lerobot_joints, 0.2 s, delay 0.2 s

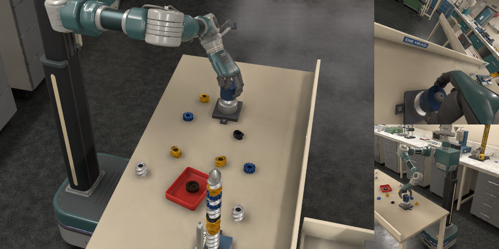R joints 98 12 -118 102 -119 84 -50, 525 23 883, 0 1 -100, 84 -54 -1, 63, tips 15 8 124, 23 86 125, 6 86 125, -10 40 66, -21 39 60. Torso joints 690. Base. Camera 852 -1352 1919, -25 72 -65, 95 32 -1
{"j1.pos": 97.6, "j2.pos": 12.0, "j3.pos": -118.0, "j4.pos": 102.2, "j5.pos": -119.4, "j6.pos": 84.1, "j7.pos": -49.7, "grip.pos": 66, "thumb_x.pos": 14.8, "thumb_y.pos": 7.8, "thumb_z.pos": 124.3, "index_x.pos": 23.5, "index_y.pos": 86.3, "index_z.pos": 125.4, "middle_x.pos": 6.2, "middle_y.pos": 85.8, "middle_z.pos": 125.5, "ring_x.pos": -9.6, "ring_y.pos": 40.2, "ring_z.pos": 66.2, "little_x.pos": -20.9, "little_y.pos": 38.8, "little_z.pos": 59.7, "t1.pos": 690.4, "forward.pos": 0.0, "left.pos": 0.0, "turn_left.pos": 0.0}

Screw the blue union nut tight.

{"j1.pos": 101.8, "j2.pos": 24.8, "j3.pos": -124.1, "j4.pos": 111.2, "j5.pos": -135.5, "j6.pos": 52.2, "j7.pos": -86.1, "grip.pos": 66, "thumb_x.pos": 14.7, "thumb_y.pos": 7.9, "thumb_z.pos": 124.3, "index_x.pos": 23.5, "index_y.pos": 86.2, "index_z.pos": 125.3, "middle_x.pos": 6.7, "middle_y.pos": 85.8, "middle_z.pos": 125.4, "ring_x.pos": -9.6, "ring_y.pos": 40.2, "ring_z.pos": 66.2, "little_x.pos": -20.7, "little_y.pos": 38.7, "little_z.pos": 59.7, "t1.pos": 689.5, "forward.pos": -0.1, "left.pos": -0.1, "turn_left.pos": 0.0}
